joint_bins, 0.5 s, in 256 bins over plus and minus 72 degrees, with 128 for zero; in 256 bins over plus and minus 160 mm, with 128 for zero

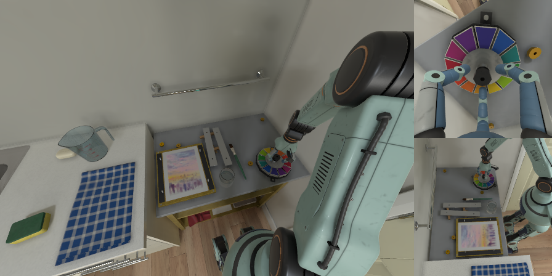R joints 36 26 117 9 31 -78, 334 -254 69, 0 0 -100, 83 56 0, 54, tips 0 -35 146, 30 17 146, -30 17 147. Torso joints 275. Base. Camera 46 191 700, 61 -16 -78, -25 -97 0

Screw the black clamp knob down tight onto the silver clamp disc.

128 128 128 128 128 23 96 128 128 128 128 128 128 128 128 128 128 128 128 128
